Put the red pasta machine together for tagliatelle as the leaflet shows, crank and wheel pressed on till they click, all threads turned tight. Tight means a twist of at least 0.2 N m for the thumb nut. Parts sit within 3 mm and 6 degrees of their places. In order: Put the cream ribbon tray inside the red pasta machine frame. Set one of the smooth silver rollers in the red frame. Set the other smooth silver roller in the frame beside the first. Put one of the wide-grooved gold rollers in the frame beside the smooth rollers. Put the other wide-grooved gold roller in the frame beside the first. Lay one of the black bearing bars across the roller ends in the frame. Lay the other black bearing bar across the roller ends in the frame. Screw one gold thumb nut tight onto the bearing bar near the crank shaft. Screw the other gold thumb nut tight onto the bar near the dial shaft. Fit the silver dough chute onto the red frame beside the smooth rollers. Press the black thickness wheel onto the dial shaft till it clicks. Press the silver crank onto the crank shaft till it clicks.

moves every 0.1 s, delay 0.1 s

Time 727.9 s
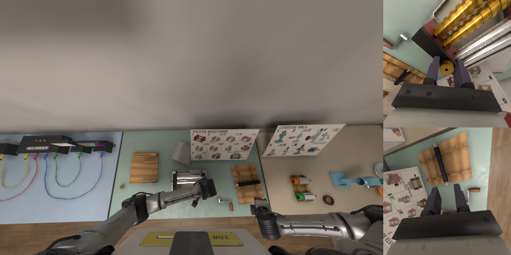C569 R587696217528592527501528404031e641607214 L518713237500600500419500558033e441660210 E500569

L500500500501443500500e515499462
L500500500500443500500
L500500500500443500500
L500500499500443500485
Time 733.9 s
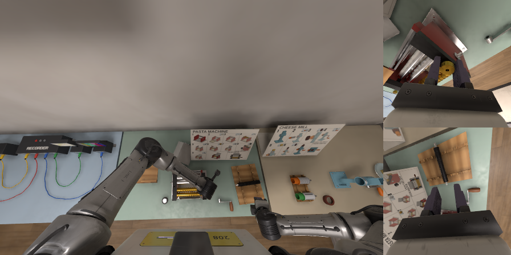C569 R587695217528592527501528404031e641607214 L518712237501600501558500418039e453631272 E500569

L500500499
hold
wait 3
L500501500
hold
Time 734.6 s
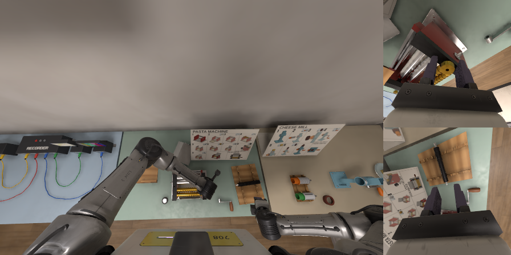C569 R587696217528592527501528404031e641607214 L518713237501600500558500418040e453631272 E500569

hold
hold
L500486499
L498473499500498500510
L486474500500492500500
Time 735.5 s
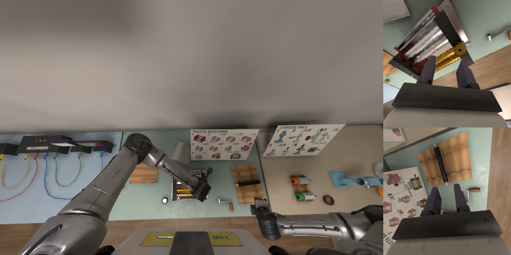C569 R587695217528592527501528404031e641607214 L503702236501600501578500438050e433630274 E500569

L444502497499469500500
L444503498500469500500
L445503498500469501500
L445504498500469501500
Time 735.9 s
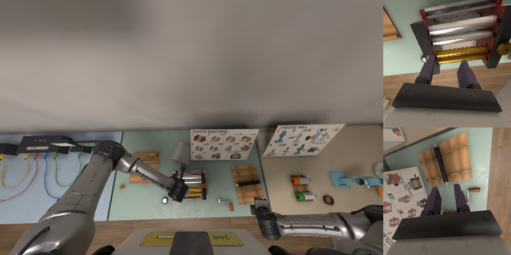C569 R587696217528592527501528404031e641607214 L476703235501600500599500487050e405630265 E500569

L445504498500469500500
L445505498500470500500
L445505498500470500500
L446506498500469500500
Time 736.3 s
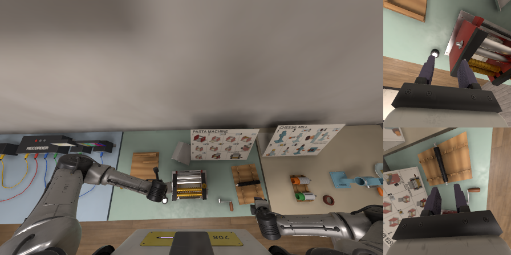C569 R587696217528592527501528404031e641607214 L452705235501600500594499533050e380623250 E500569

L445507498500469500500
L445508498500470500500
L445508498500469500500
L446509499500469500500
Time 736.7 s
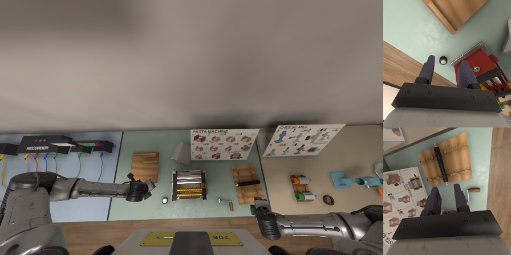C569 R587696217528592527501528404031e641607214 L430708234500600500573500569050e363612234 E500569

L446511499500470501500e480476477
L447513498500470501500e485480481
L447514498500469500500e488483482
L448516498500469500500
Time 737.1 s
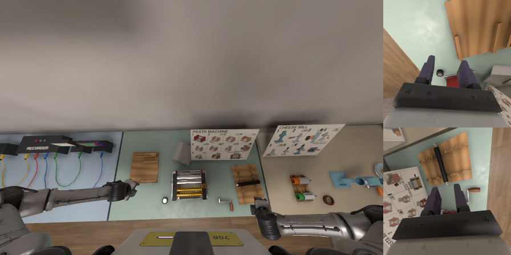C569 R587696217528592527501528404031e641607214 L404714234500600500528500596050e355603225 E500569

L449519498500469500500
L452524498500470500500
L455527499500471500500
L466526499500475500500
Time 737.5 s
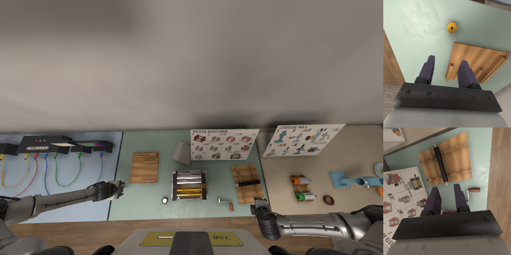C569 R587696217528592527501528404031e641607214 L384723233500600500487500599050e355602221 E500569

L477522499500481500500
L489513500500490501500
hold
hold
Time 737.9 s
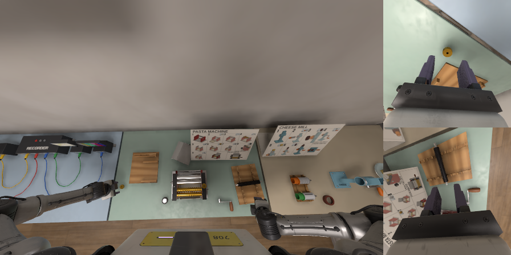C569 R587695217528592527501528404031e641607214 L376730233500600500464500593050e356606221 E500569

hold
hold
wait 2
L502512501500500499500
L503524502
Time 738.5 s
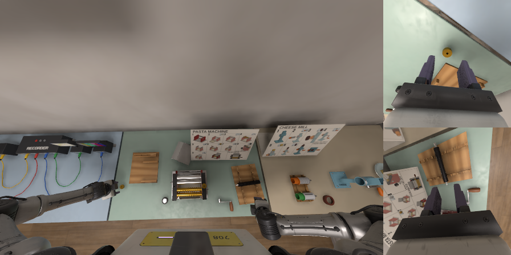C569 R587696217528592527501528404031e641607214 L376731233500600500464500593050e357608221 E500569

L504525502
L502520501
L501517501
L501516501
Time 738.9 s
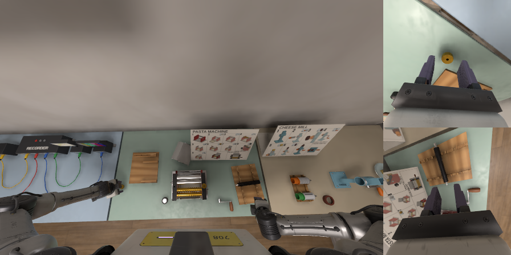C569 R587696217528592527501528404031e641607214 L377742234500600500464500593050e362616223 E500569

L501516500
L500514500
L500509500
hold
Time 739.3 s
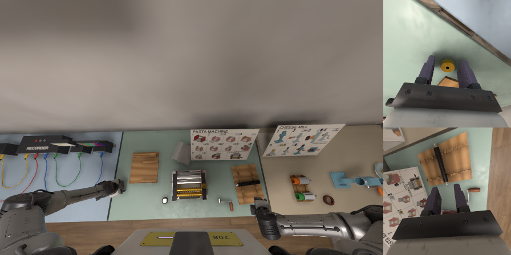C569 R587696217528592527501528404031e641607214 L377748234500600500464500593050e366621224 E500569

hold
L500499500500500500460
L500500500500500500460
L500500500500500500460
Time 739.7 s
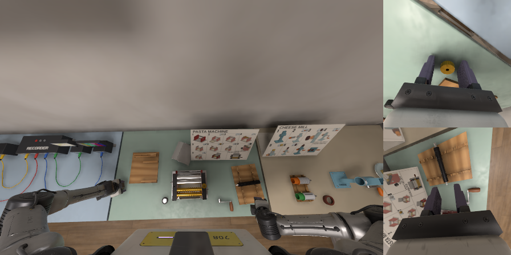C569 R587696217528592527501528404031e641607214 L377748234500600500464500593047e366621224 E500569

L500500500500500500460
L500500500500500500462
hold
hold
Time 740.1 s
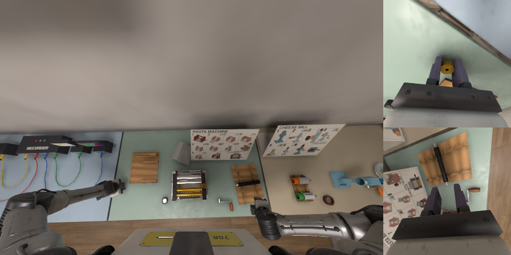C569 R587696217528592527501528404031e641607214 L377748234500600500464500593025e366621224 E500569

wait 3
L501486500
L503474500500497500500
L513473500500486500500
L529479500500475499500
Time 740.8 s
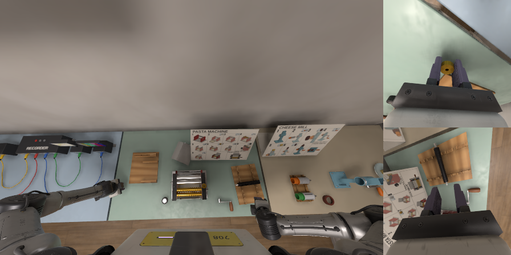C569 R587696217528592527501528404031e641607214 L380739234500600500456500590025e361615221 E500569

L539482501500469499500e496497489
L540482501500467500500
L540483502500466500500
L540483500500465500500
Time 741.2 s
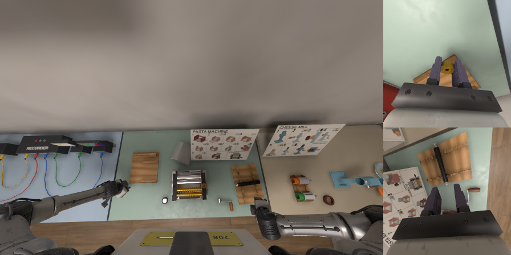C569 R587695217528592527501528404031e641607214 L395732234500600500423500563025e360615216 E500569

L540482501500466500500
L540482501500466500500
L539482501500465500500
L539482501500465500500
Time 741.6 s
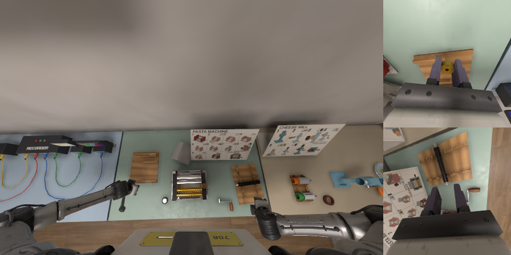C569 R587695217528592527501528404031e641607214 L412724235500600500401500516025e362619211 E500569

L540482501500466500500e511516493
L541483501500466500500e514518493
L540484501500465500500e517521490
L540484501500465500500e520523488
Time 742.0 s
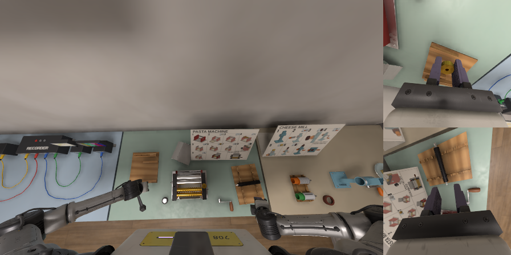C569 R587695217528592527501528404031e641607214 L432716235500600500409500458025e368627207 E500569

L541485501500466500500e523525487
L542486501501466500500e528527486
L542487500501465500500e532529484
L542488501500465500500e536529483
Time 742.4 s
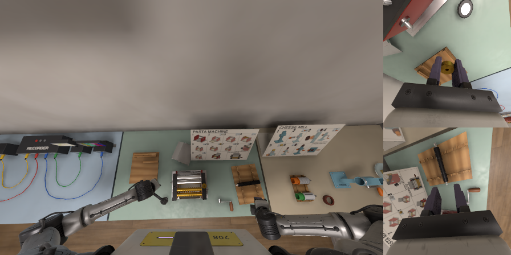C569 R587696217528592527501528404031e641607214 L448710235500600500437500422025e380639201 E500569

L542490501500466500500e541528483
L542492501500467500500e545526482
L538494501500470500500e543522483
L531496500500476500500e536516487
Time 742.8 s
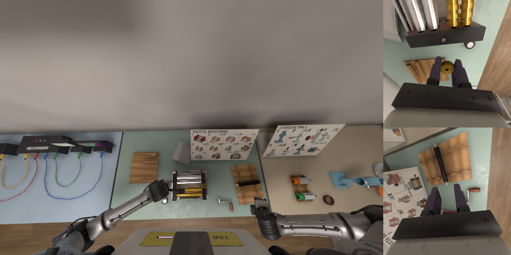C569 R587696217528592527501528404031e641607214 L467706235500600500484500401025e399650193 E500569

L517498500500486500500
hold
hold
hold
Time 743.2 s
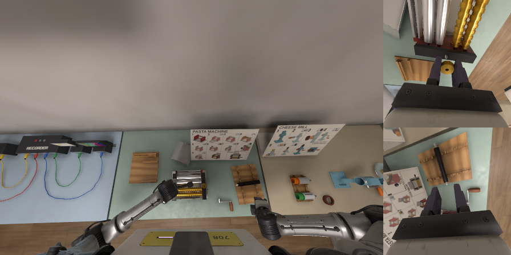C569 R587695217528592527501528404031e641607214 L473705235500600500502500400025e404652191 E500569

hold
hold
hold
L501507501
L501513502
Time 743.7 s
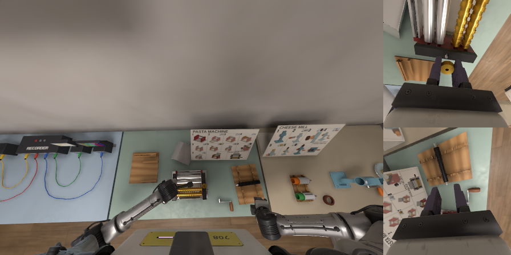C569 R587695217528592527501528404031e641607214 L473705235500600500502500400025e405652191 E500569

L501513502
L501509501
L501508500
L500507500
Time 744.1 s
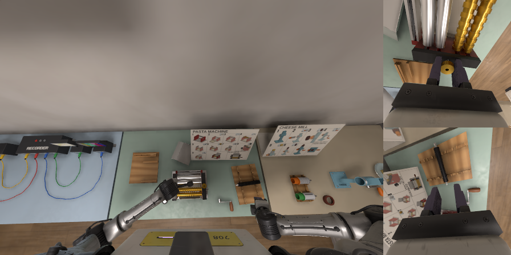C569 R587695217528592527501528404031e641607214 L473710236499600500502500400025e406653191 E500569

hold
hold
hold
L501502500501524499500e488498518
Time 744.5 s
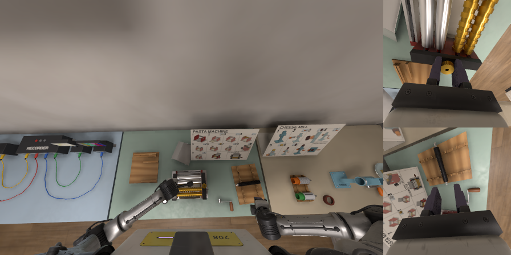C569 R587696217528592527501528404031e641607214 L473711236500600500502500400025e406653191 E500569

L501502500501548499500
L501502501500557500500e480494541
L500502501500557500500
L500502501500558500500
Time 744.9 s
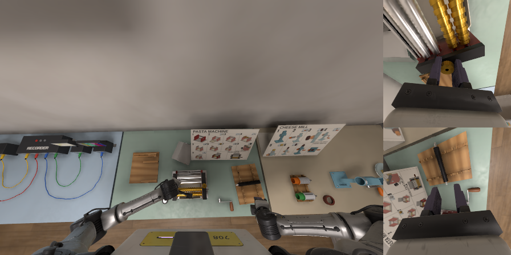C569 R587695217528592527501528404031e641607214 L473711236500600500431500428025e398650207 E500569

L500502500500558500500e489491540
L501502501500558500500
L501502501500558500500
L501502501500558500500e497490537
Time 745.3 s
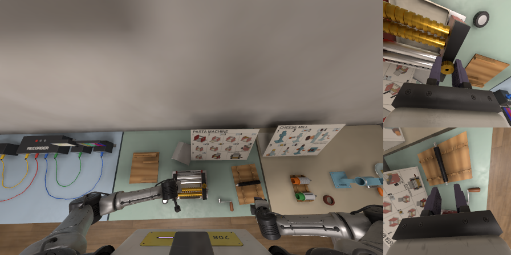C569 R587696217528592527501528404031e641607214 L473712236500600500400500506025e394647223 E500569

L501502501500558500500
L501502501500558500500e501489538
L501502501500557500500
L501502501500558500500
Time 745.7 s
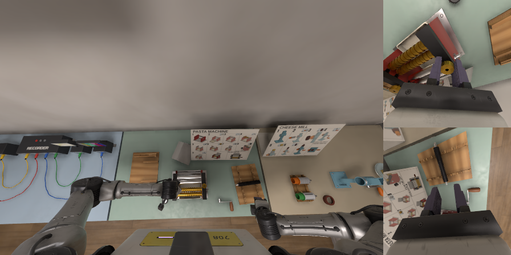C569 R587696217528592527501528404031e641607214 L473712236500600500449500586025e395642239 E500569

L501502501500558500500e509486537
L501502501500558500500
L501502501500558500500
L501502500500558500500e517484537
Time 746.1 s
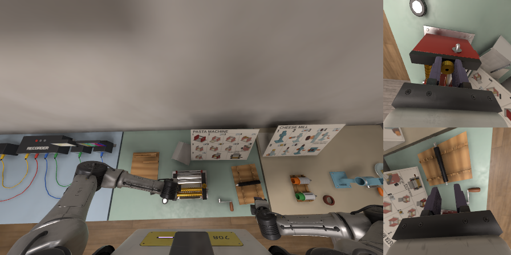C569 R587696217528592527501528404031e641607214 L473712236500600500533500594025e399636254 E500569

L501502500500558500500
L501502500500558500500
L501502500500557500500e519487525
L501502500500558500500e510494512
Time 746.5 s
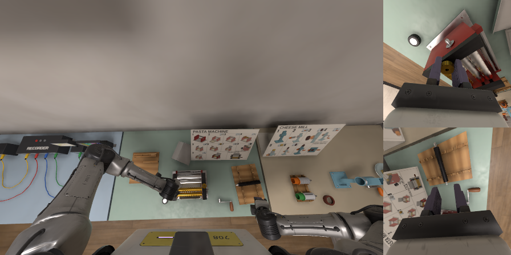C569 R587696217528592527501528404031e642607214 L473712236500600500589500546025e408629268 E500569

L501502500500558500500e504499503
L501502500500558500500e501500500
L500502500500558500500e501500500
L500502500500558500500e502500501
